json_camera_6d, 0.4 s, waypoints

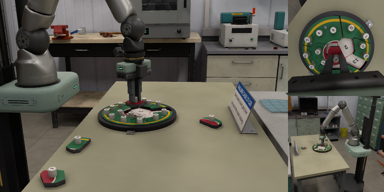R -29 6 1010, 2 96 28, 71 -22 67, 16. Base. Camera 354, -2 -96 -28
{"arm": {"position": [-0.029, 0.006, 1.010], "rotation": [-0.707, -0.187, 0.682, 0.707, -0.215, 0.674], "gripper": 0.016}, "base": [0.000, 0.000, 0.000]}

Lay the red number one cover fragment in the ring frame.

{"arm": {"position": [-0.033, 0.024, 1.012], "rotation": [-0.684, -0.189, 0.705, 0.729, -0.205, 0.653], "gripper": 0.000}, "base": [0.000, 0.000, 0.000]}
